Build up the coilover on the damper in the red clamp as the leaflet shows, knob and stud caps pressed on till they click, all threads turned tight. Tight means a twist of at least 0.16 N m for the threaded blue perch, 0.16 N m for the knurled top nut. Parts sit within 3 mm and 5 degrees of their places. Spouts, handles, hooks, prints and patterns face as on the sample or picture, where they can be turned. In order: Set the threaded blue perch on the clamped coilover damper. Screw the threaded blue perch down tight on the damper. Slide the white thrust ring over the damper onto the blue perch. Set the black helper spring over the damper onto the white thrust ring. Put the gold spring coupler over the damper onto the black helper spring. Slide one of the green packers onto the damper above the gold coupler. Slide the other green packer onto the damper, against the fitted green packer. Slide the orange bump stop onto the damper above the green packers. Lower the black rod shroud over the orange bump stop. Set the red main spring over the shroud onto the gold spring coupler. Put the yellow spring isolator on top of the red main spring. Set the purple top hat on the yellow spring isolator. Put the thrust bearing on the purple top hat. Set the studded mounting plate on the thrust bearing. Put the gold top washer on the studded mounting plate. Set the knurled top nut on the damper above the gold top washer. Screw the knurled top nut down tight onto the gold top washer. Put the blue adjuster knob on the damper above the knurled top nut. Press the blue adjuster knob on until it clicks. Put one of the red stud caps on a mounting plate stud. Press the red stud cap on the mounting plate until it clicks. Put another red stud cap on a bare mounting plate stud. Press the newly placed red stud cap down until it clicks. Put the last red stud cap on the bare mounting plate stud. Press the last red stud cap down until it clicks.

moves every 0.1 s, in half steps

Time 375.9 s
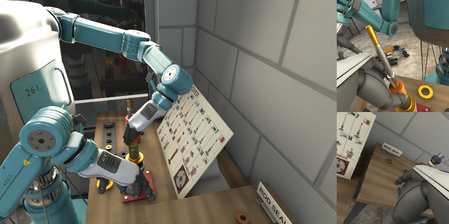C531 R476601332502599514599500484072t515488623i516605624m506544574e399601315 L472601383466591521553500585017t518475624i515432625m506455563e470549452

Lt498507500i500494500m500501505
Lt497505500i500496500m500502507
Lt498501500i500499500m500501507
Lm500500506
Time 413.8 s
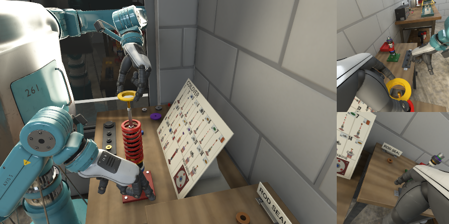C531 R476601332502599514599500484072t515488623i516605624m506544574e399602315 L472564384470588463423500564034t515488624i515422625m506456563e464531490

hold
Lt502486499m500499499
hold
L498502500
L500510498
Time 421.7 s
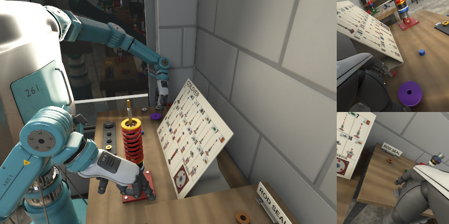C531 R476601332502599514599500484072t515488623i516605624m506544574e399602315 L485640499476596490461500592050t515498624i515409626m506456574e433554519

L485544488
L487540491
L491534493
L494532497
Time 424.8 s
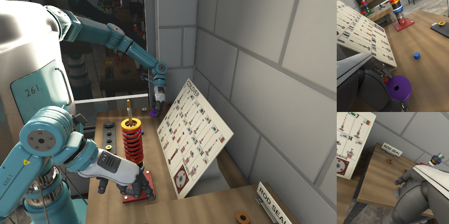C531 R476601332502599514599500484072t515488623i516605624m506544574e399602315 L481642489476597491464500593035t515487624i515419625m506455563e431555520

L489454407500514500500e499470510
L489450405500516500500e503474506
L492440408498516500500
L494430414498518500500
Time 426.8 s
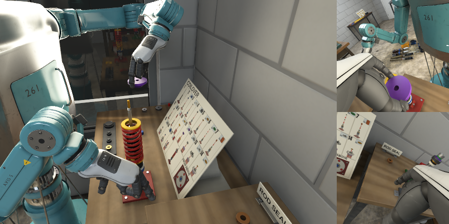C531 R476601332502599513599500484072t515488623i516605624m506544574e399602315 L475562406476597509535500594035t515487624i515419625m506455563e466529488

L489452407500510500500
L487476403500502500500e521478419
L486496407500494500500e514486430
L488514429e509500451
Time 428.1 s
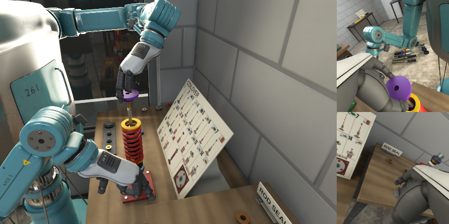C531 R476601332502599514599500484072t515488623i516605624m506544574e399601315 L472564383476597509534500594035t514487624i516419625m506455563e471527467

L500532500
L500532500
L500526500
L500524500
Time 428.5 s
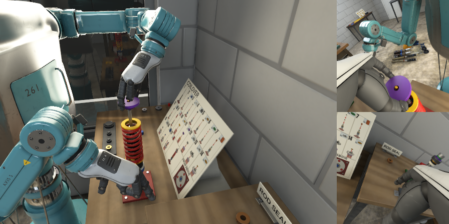C531 R476601332502599514599500484072t515488623i516605624m506544574e399601315 L472570383475597509534500594035t514487624i516419625m506455563e471531468

L500528500
L500542500e500516500
L500554500e500522500
L500550500e500522498
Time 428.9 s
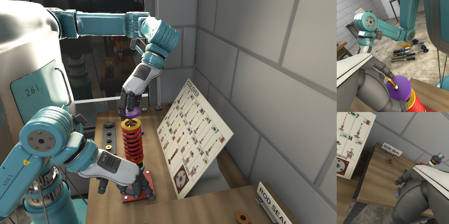C531 R476601332502599514599500484072t515488623i516605624m506544574e399602315 L472579383475597509534500594035t514487624i516419625m506455563e471535468

L500540500
L500528500
L500520500t501487499i500512499
Lt500496500i500504500
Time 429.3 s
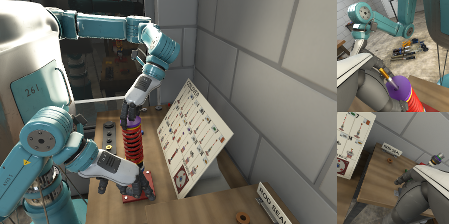C531 R476601332502599514599500484072t515488623i516605624m506544574e399601315 L472585383475597509534500594035t514487624i516419625m506455563e471538468

L500502500t500501500i500499500
Lt500501500
Lt500502500i500498500
Lt500502500i500498500
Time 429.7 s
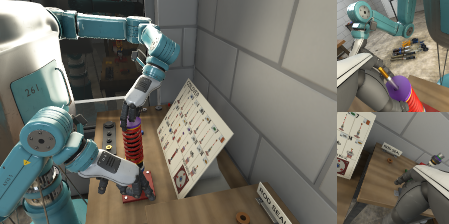C531 R476601332502599514599500484072t515488623i516605624m506544574e399601315 L472586383476597509534500594038t514489624i515417625m506455563e471538468

Lt500506500i500495500m500501502
Lt501505500m500501506
Lm500502507
Lm500501507
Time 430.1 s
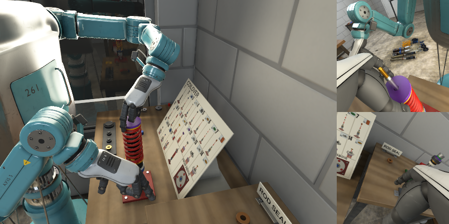C531 R476601332502599514599500484072t515488623i516605624m506544574e399601315 L472586383476597509534500594045t515494624i515412625m506457568e471538468

Lm500500505
Lm500499504
hold
hold
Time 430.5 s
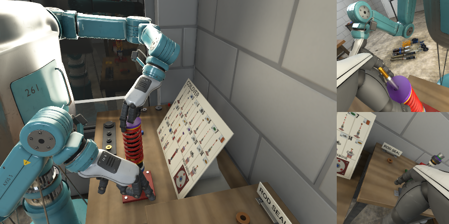C531 R476601332502599514599500484072t515488623i516605624m506544574e399601315 L472586383476597509534500594046t515495624i515412625m506456573e471538468

L506476497
L512450497t500498500i500503500
L512430499500502500500t500496500i500505500
L503426508500506498500t500496500
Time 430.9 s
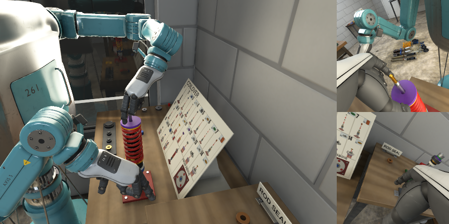C531 R476601332502599514599500484072t515488623i516605624m506544574e399601315 L474579383476597509534500594044t515494624i515414625m506456574e471534467

L474454535500516496500t500496500i500505500e495472531
L441492563497526494500t500496500e489490562
L422516575495530492500t500496500
L418524578495532492500t500498500i500503500
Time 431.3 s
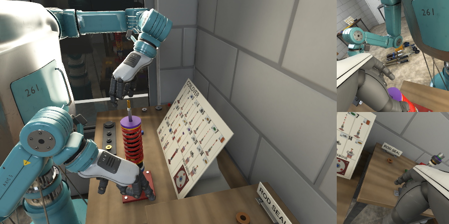C531 R476601333502599514599500485072t515488623i516605624m506544574e399602315 L464572394482598510549500587036t515488624i515419625m506456574e469532477

L420526579497532494500t500494499i500508499m500500498
L425530581498532496500t500499500i500502500m500500501
L433536586498532498500i499497500m500500501e469518564
L444544589500532502500e467518562
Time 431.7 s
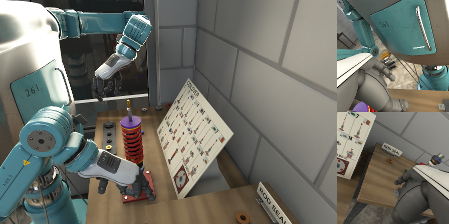C531 R476601332502599514599500485072t515488623i516605624m506544574e399602315 L449579411488599511567500574032t515486624i515422625m506456574e464536492

L462554591504532504500i500497500
L480562589509530507500
L500566587511526509500
L517570583515522510500
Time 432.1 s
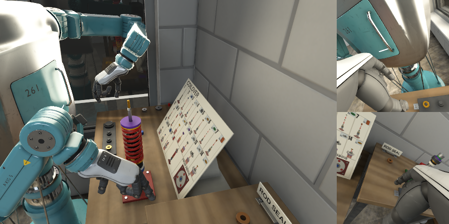C531 R476601332502599514599500484072t515488623i516605624m506544574e399602315 L444591430487598518581500558034t515487624i515419625m506456574e457541502

L531574577517518512500
L542574572519516512500e499520494
L546574569521516510500e508518483
L548574569521518510500e511520477
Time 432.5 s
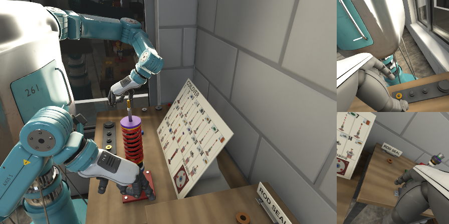C531 R476601332502599514599500484072t515488623i516605624m506544574e399601315 L452606447482593532588501547034t515487624i515419625m506456574e456546502

L548572571519520508500
L548568573519522506500
L545566575517524504500
L543562580514528502500
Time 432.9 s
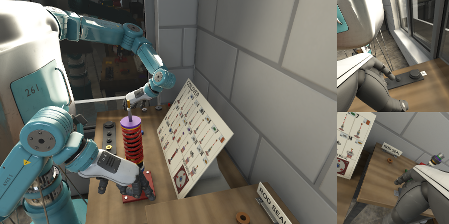C531 R476601332502599514599500484072t515488623i516605624m506544574e399601315 L460619461482587545593501536034t515487624i515419625m506456574e458552497

L542556584510534501500
L540550584508538499500e503508492
L535540583504540498500
L533532579500540496500
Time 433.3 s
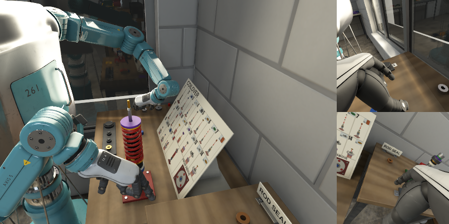C531 R476601332502599514599500484072t515488623i516605624m506544574e399602315 L470631481495584554600501508034t515487624i515419625m506456574e458554495

L527524577498540498500
L522518574496540498500
L520514572494540499500
L520514570494540501500e483484528
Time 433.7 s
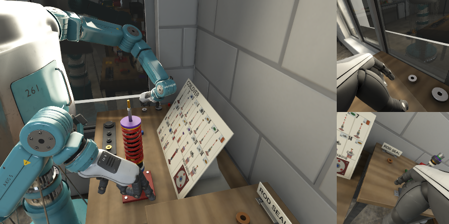C531 R476601332502599514599500484072t515488623i516605624m506544574e399602315 L475635495509585552599500483034t515487624i515419625m506456574e454553501

L518516568494538501500e485484526
L517514562494534501500
L514510551496528500500
L510506535498520500500
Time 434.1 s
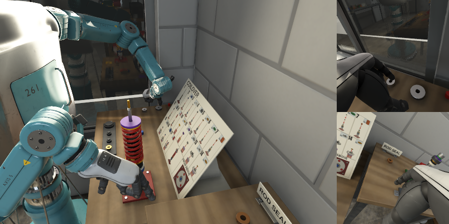C531 R476601332502599514599500484072t515488623i516605624m506544574e399601315 L480639510521588543590500456034t515487624i515419625m506456574e451550506

L506504517
L501502506500502500500
L500500500
hold
hold
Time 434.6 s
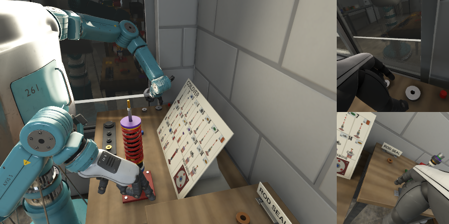C531 R476601332502599514599500484072t515488623i516605624m506544574e399601315 L481639512523588542588500452034t515487624i515419625m506456574e450550507

L504514514
L507530527
L510540531
L509538529
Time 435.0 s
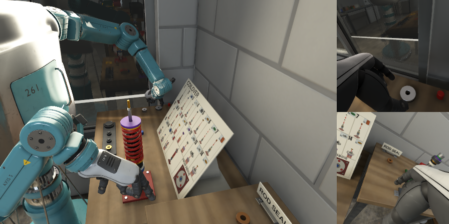C531 R476601332502599514599500484072t515488623i516605624m506544574e399601315 L482643516523588542588500452034t515487624i515419625m506456574e451553505

L508536521
L506532515
L507528511
L505524509
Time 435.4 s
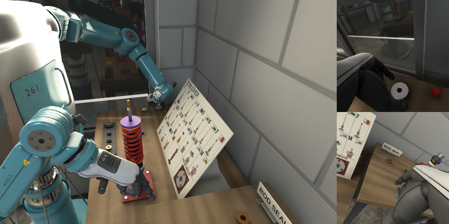C531 R476601332502599514599500484072t515488623i516605624m506544574e399601315 L483651520523588542588500452034t515487624i515419625m506456574e451558502

L503516506
hold
Lt500495500i500505500
hold
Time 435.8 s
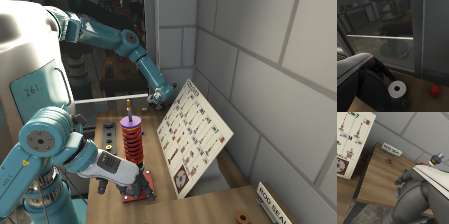C531 R476601332502599514599500484072t515488623i516605624m506544574e399601315 L484653521523588542588500452034t516486624i515420625m506456574e451559501

hold
Lt499495500i500505500
Li500505500
Lt499496500i500505500
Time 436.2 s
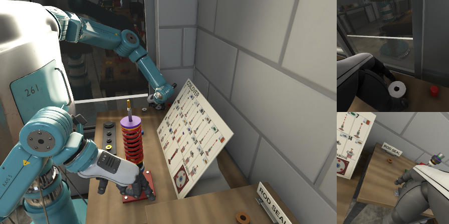C531 R476601332502599514599500484072t515488623i516605624m506544574e399601315 L484653521523588542588500452029t516483625i515423625m506456574e451559501

Lt499495500i500505500
Li500505500
Lt499495500i500505500
Lt499495500i500506500
Lt499494500
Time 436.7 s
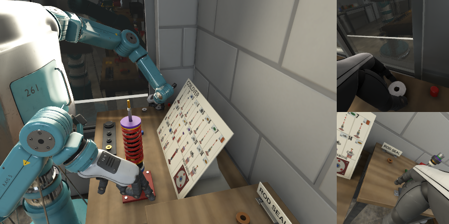C531 R476601332502599514599500484072t515488623i516605624m506544574e399601315 L484653521523588542588500452022t517479625i516428626m506456574e451559501

Lt498494499i499506499
Lt498499499i499504499
Lt499493498i500508498m500500499
Lt500487497i502513497m500500497
Lt500482496i502517496
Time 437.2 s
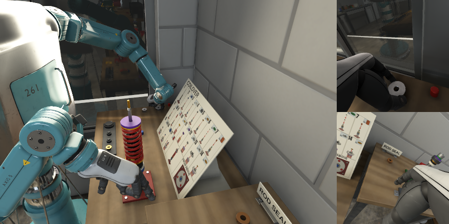C531 R476601332502599514599500484072t515488623i516605624m506544574e399601315 L484653521523588542588500452019t516477624i516430625m507456572e451559501

Lm500500497
Lm500500497
Lm500500497
Lm500500497
hold
L500500498m500500497
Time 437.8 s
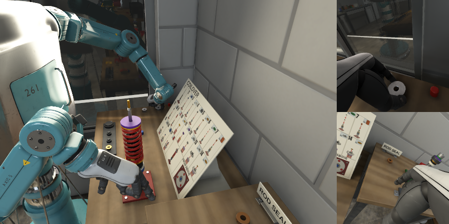C531 R476601332502599514599500484072t515488623i516605624m506544574e399601315 L484653521523588542588500452019t516477624i515431625m507456568e451559501

L500482498
L500460496m500500497
L496446486500492500500t501489498i501512497m500500497
L489446471500482500500t501493499i501508499m500499498
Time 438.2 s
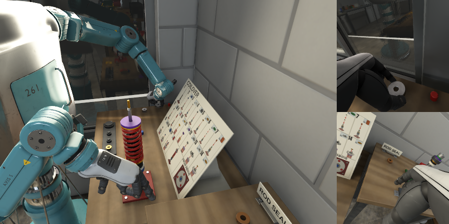C531 R476601332502599514599500484072t515488623i516605624m506544574e399601315 L483646520522588542589500454019t515477624i515431625m507456564e450554505

L481460452500472500500t501491498i501509498
L473476439500466502500t501489498i502511498m500499499e513492488
L470482431500462502500t501487498i502513497
L470482429500460500500t501486497i502514496
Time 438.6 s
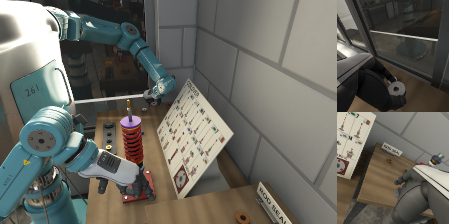C531 R476601332502599514599500484072t515488623i516605624m506544574e399602315 L478639508512588547597500476020t515477624i515431626m507455563e452552504

L472478427500460500500t501484497i502516496
L471472425500460500500t502483496
L473460423500460500500
L475450418498462500500
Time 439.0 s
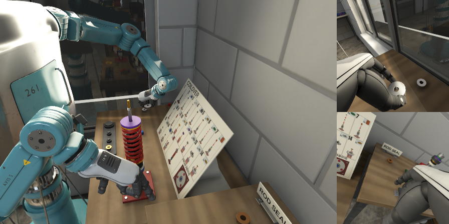C531 R476601332502599514599500484072t515488623i516605624m506544574e399602315 L472634494500588548600499501019t516477625i515431625m507455563e453552502

L478440416498464502500e510480497
L481432418500466502500e510476497
L483424419500470500500e510474497
L485420423498472500500
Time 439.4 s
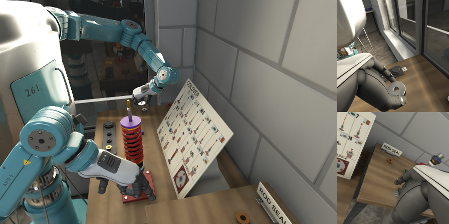C531 R476601332502599514599500484072t515488623i516605624m506544574e399601315 L466619475487588546596500528019t516477624i515431625m507455563e455548502

L488418427498474500500
L490416427500476502500
L490414427500476502500
L490416427500476500500e517466486
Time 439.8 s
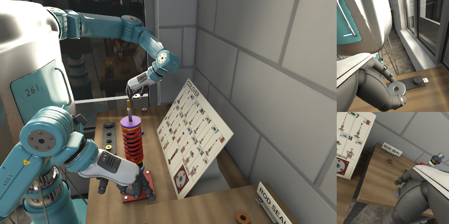C531 R476601332502599514599500484072t515488623i516605624m506544574e399601315 L463601459478588543589500545019t516477624i515431625m507455563e457542500

L490416427500478500500
L490416427500478502500
L492418424498476502500
L493422422500474500500
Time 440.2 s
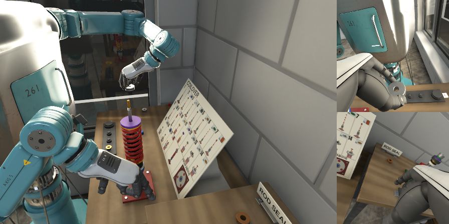C531 R476601332502599514599500484072t515488623i516605624m506544574e399602315 L461583443472588539581500559019t516477624i515431625m507455563e461536496

L499428418500474500500e520468466
L504434411500474500500e523468455
L512444406498474500500e524472447
L517454401498474500500e525478439
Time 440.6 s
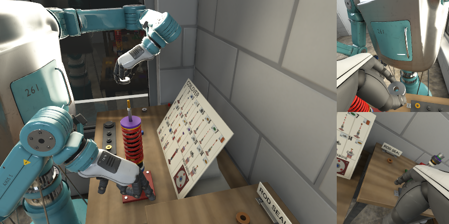C531 R476601332502599514599500484072t515488623i516605624m506544574e399601315 L461569424465588533568500573019t516477624i515431625m507455563e466529487

L523464399500474500500e523482435
L529474396500474500500e520484429
L533480396498474500500
L533484398498474500500
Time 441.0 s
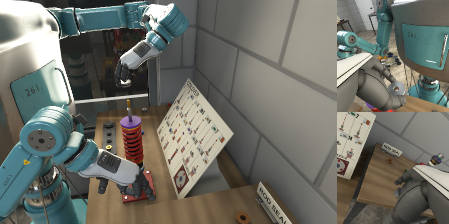C531 R476601332502599514599500484072t515488623i516605624m506544574e399601315 L467563402459588526553500585019t516477624i515431625m507455563e470526471

L531486402500476500500
L529490414500478498500
L520508443500486498500e501498458
L511524475500492498500e500506484
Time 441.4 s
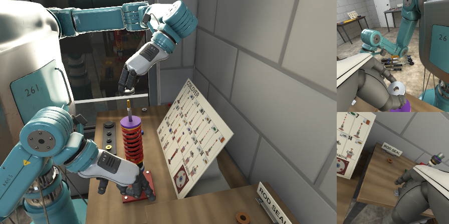C531 R476601332502599514599500484072t515488623i516605624m506544574e399601315 L472561385456588520541500591019t516477624i515431625m507455563e472525458

L505522491e501510494
Le500504500
hold
hold
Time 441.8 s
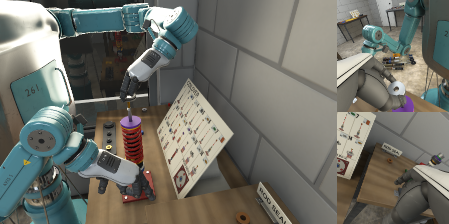C531 R476601332502599514599500484072t515488623i516605624m506544574e399601315 L472564383456588519539500592019t516477624i515431625m507455563e472526457

hold
L496506502
L494514503
L496524502
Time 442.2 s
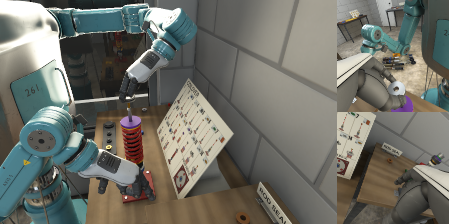C531 R476601332502599514599500484072t515488623i516605624m506544574e399601315 L472566383456588519539500592019t516477624i515431625m507455563e472527458

L500532502
L500530500
L500526500
L500528500
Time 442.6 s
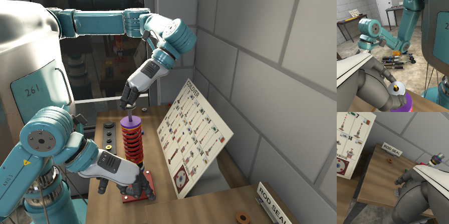C531 R476601332502599514599500484072t515488623i516605624m506544574e399601315 L472572383456588519539500592019t516477624i515431625m507455563e472530458

L500536500e500514500
L500540500e500514500
L500536500e500516498
L500530500t500484496i503517495e498516500
